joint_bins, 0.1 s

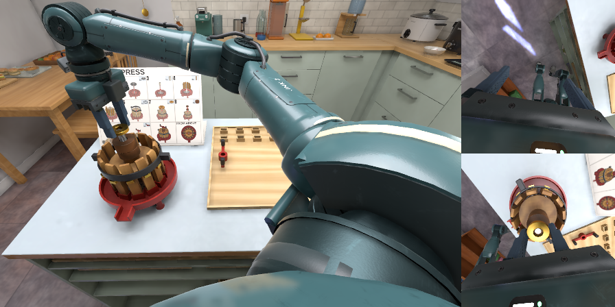R joints 98 32 -83 74 93 -102 16, 551 -193 244, 1 0 -100, 45 -89 0, 43. L joints 133 48 -109 102 -59 99 -128, 413 225 341, 0 0 -100, 0 -100 0, 110. Torso joints 371. Base. Head -50 41. Camera 84 -65 507, 49 -58 -66, -76 -65 0

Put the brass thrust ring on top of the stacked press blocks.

126 129 128 130 127 130 129 77 128 128 128 128 128 128 128 255 128 128 128 128 128 128
